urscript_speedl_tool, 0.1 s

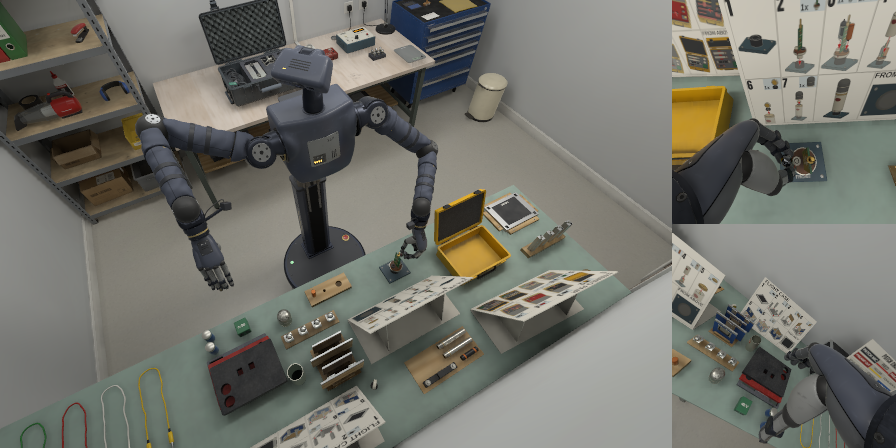R -374 928 478, 0 100 0, 46 0 -89, 96, tips 15 -12 123, 21 106 124, 4 106 125, -13 107 122, -28 104 102. L 256 1229 697, -54 84 -5, -66 -39 64, 11, tips 15 -34 124, 24 -60 126, 5 -59 125, -10 -43 56, -22 -41 51. Base. Camera 2153, -2 82 57, 100 3 0

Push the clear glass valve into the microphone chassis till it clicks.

speedl(in_tool([0.000, 0.000, 0.000, 0.00, 0.00, 0.00]), a=5) # right
rq_move(0) # right
set_thumb([0.000, 0.000, 0.000]) # right
set_index([0.000, 0.000, 0.000]) # right
set_middle([0.000, 0.000, 0.000]) # right
set_ring([0.000, 0.000, 0.000]) # right
set_little([0.000, 0.000, 0.000]) # right
speedl(in_tool([0.026, -0.002, 0.069, 0.08, 0.24, 0.04]), a=5) # left
rq_move(255) # left
set_thumb([0.000, 0.000, 0.000]) # left
set_index([0.000, 0.000, 0.000]) # left
set_middle([0.000, 0.000, 0.000]) # left
set_ring([0.000, 0.000, 0.000]) # left
set_little([0.000, 0.000, 0.000]) # left
set_base([0.000, 0.000, 0.00])
